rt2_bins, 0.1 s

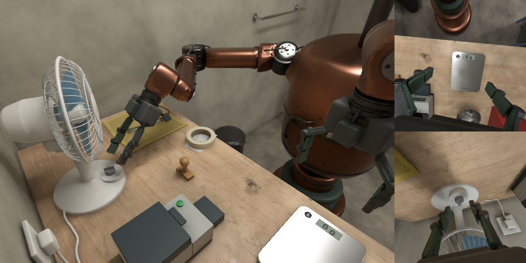R 797 -347 97, 70 0 -71, 0 100 0, 55. L 540 150 194, 0 0 -100, 18 98 0, 138. Camera 954 201 565, -53 -60 -60, -75 66 -1

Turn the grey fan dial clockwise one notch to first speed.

0 128 128 128 128 128 128 154 128 128 128 128 128 128 0
